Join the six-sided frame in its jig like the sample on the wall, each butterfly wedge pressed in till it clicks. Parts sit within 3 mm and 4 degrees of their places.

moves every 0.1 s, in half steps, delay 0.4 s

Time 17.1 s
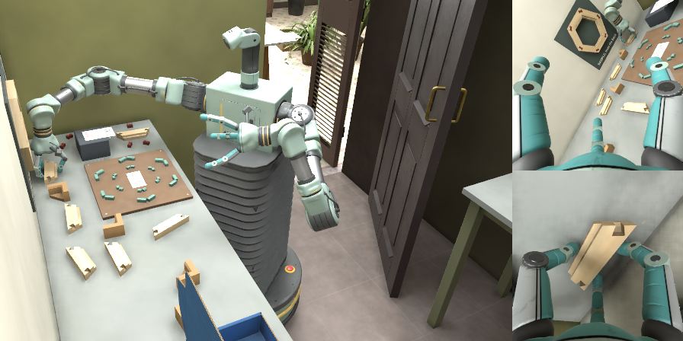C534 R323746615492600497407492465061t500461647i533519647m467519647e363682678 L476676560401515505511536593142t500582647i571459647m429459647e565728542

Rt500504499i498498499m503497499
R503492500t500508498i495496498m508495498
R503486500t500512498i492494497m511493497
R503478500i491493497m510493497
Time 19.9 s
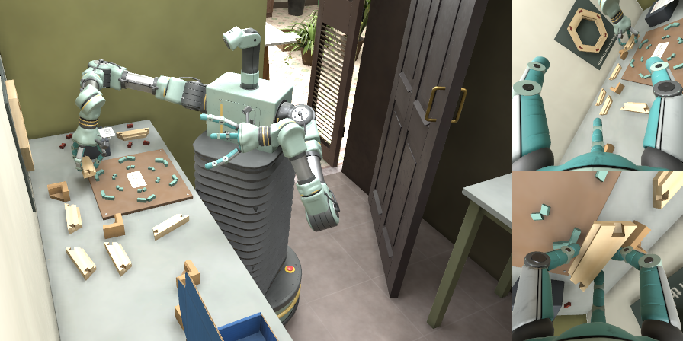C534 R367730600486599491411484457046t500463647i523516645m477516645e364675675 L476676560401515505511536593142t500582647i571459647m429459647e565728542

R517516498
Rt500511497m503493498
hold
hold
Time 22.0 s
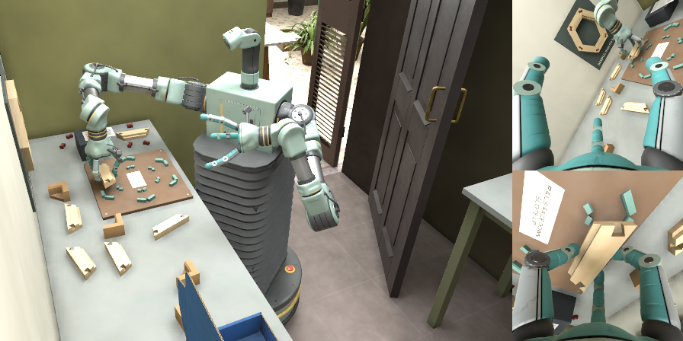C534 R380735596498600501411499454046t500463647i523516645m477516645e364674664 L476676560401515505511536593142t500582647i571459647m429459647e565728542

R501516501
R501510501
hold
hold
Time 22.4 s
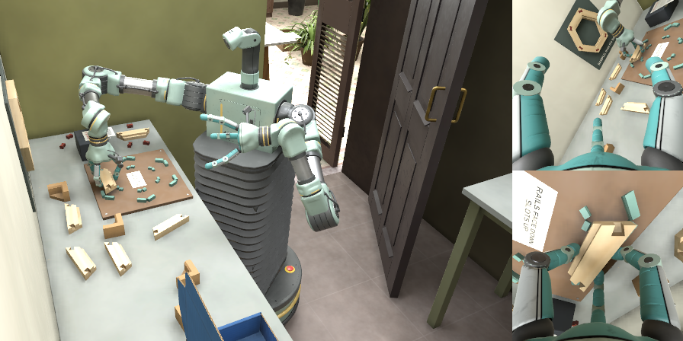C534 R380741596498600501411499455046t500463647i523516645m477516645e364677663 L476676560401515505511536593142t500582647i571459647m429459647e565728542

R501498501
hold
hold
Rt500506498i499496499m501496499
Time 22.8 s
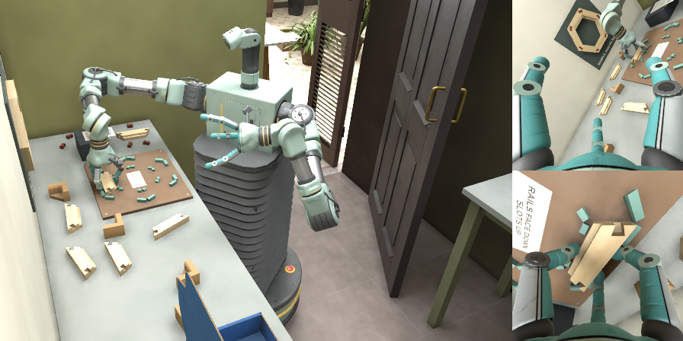C534 R380744596498600500410498456046t500463647i523516645m477516645e364678663 L476676560401515505511536593142t500582647i571459647m429459647e565728542

Rt500499500i499500500m501500500
Rt500499500i501501500m499501500
Rt500498500i503502500m497501500
Rt500498500m497501500
Ri503501500
hold
Rt500502500i505501501m496501501
Rt500503500i506501501m495501501
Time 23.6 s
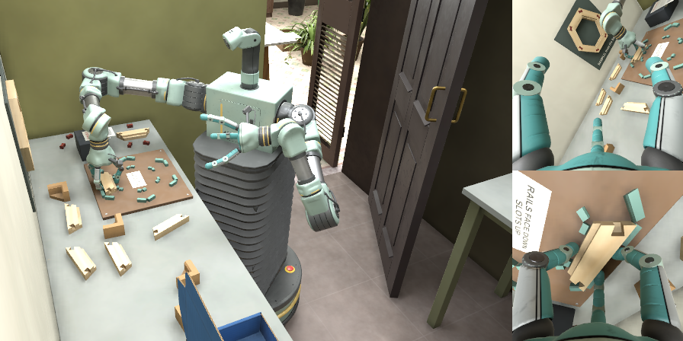C534 R380744596498600500410498456050t500460647i524517645m475517645e364678663 L476676560401515505511536593142t500582647i571459647m429459647e565728542

Rm495501501
hold
Rm497501500
Ri503500500
Rt500502499i504501500
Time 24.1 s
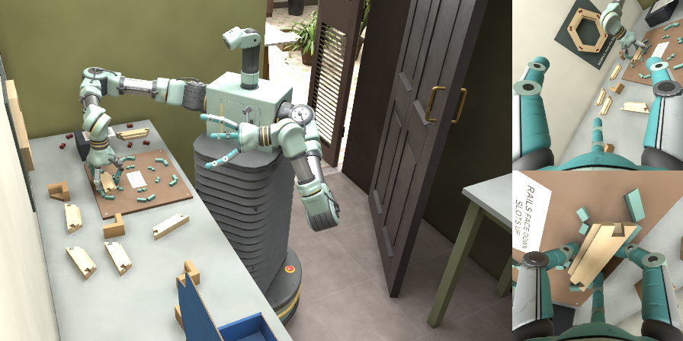C534 R380744596498600500410498456056t500461647i529518646m471518646e364678663 L476676560401515505511536593142t500582647i571459647m429459647e565728542

R501496501t500493500i512505501m489505501
R501490501t500488499i517508500m483508500
R501484501t500488499i519509500m481508500
R501480501t500494500i520508500m480508500
R501466499t500499500i521507500m478507500
R502452496i521507499m479507500e506472489
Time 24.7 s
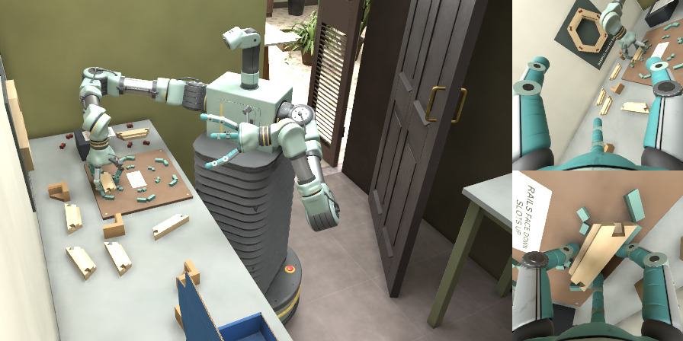C534 R380744596498600500410498456061t500459647i531519646m469520646e364678663 L476676560401515505511536593142t500582647i571459647m429459647e565728542

R496438484499500501500t500501500i505501500m498500500
R490426466493500507500i494498501m507497501
R482426440486502511500i490496501m510496501
R475430416478502518500
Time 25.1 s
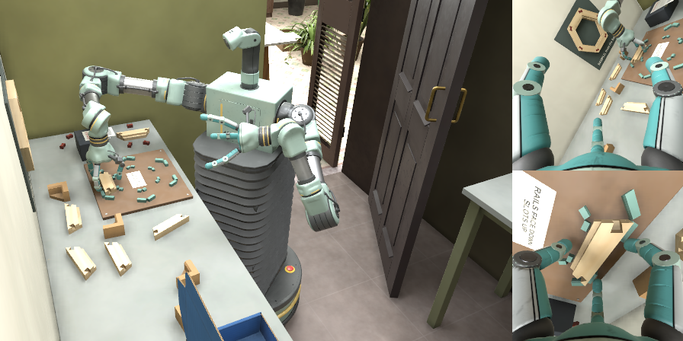C534 R380740596498600500410498456091t500450646i548527646m451527646e364677664 L476676560401515505511536593142t500582647i571459647m429459647e565728542

R467448396477504516500m504499500
R462470384481504512500i498499500
R461500383493504501500
R463528389507504490500
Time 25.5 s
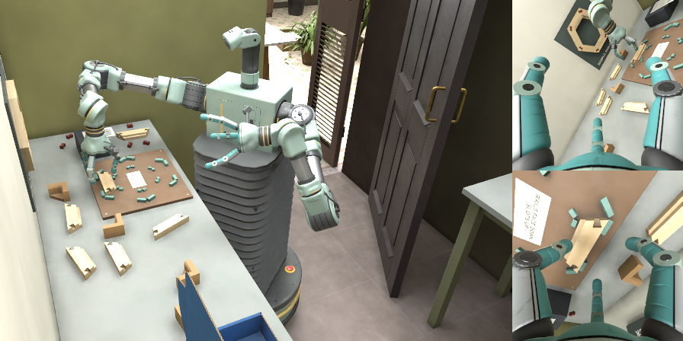C534 R378728588494600495410492457086t500451646i546526647m455525647e365670661 L476676560401515505511536593142t500582647i571459647m429459647e565728542

R466550400517504483500
R470564413522502482500
R476564429519502485500
R486552453
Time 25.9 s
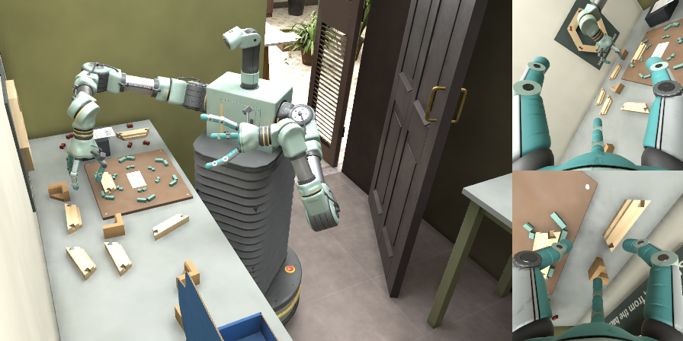C534 R371724568489598487410484460083t500451646i543525647m457525647e368667648 L476676560401515505511536593142t500582647i571459647m429459647e565728542

R491536476
R497516494500500500500
hold
hold
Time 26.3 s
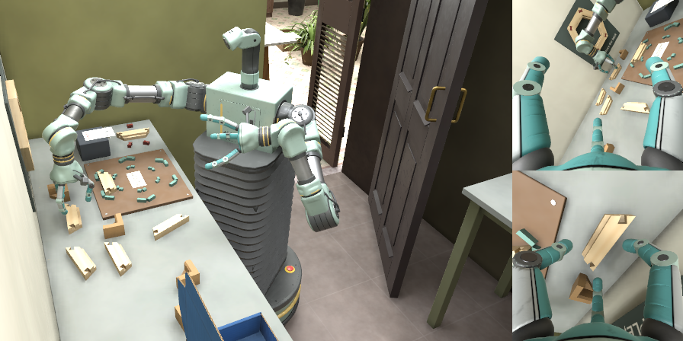C534 R366735553499600500408499460083t500451646i543524647m457525647e376672626 L476676560401515505511536593142t500582647i571459647m429459647e565728542

R501498501
hold
hold
hold
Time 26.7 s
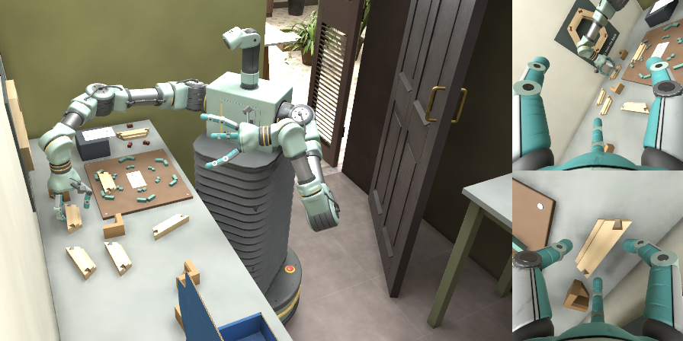C534 R365739551500600501408500460083t500451646i543524647m457525647e379675620 L476676560401515505511536593142t500582647i571459647m429459647e565727542

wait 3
R497508500497502500500t500505500i496498500m504497500
R494520500497504500500
R494534500t500505500i496498500m504497500
R499538501500502500500t500505500i496498500m504498500
R501532501t500505500i496498500m505498500
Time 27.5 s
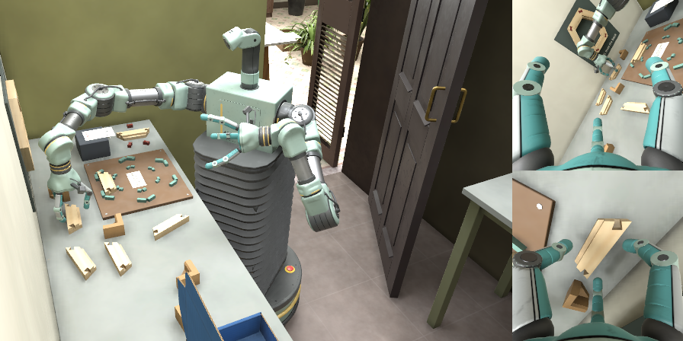C534 R365739551500600500408500460083t500451646i543524647m457525647e379675620 L476676560401515505511536593142t500582647i571459647m429459647e565728542

R503522503t500505500i496498500m505498500
Rt500505500i496498500m504497500
R503502503t500505500i496497500m504497500
Rt500505500i496497500m504497500
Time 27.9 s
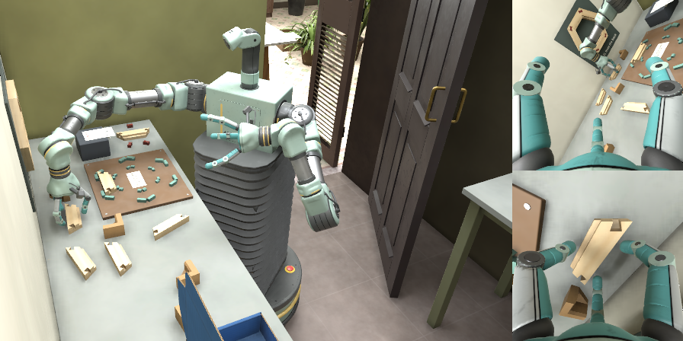C534 R364744550500600499407500462072t500456646i539522647m461522647e378678620 L476676560401515505511536593142t500582647i571459647m429459647e565728542

Rt500505500i496497500m505497500
Rt500499500i495497500m500500499
hold
R501496501i495497500m499500500
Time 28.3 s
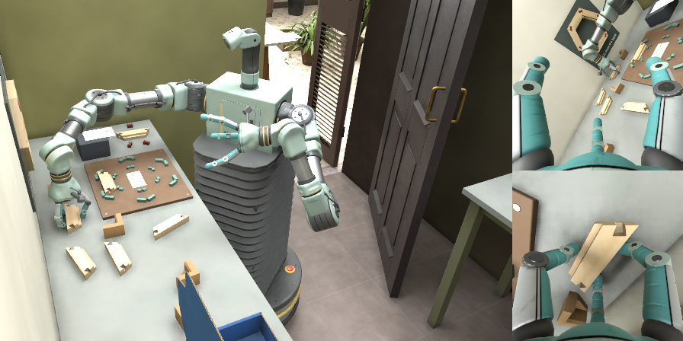C534 R364747550500600499407500462060t500463647i534520647m467519647e378680620 L476676560401515505511536593142t500582647i571459647m429459647e565728542

R501494501t500505499i498498499m503498500
R503488503t500509498i495496498m508495499
R503478503t500512497i492494497m512493497
R503466503i491494497m510493497
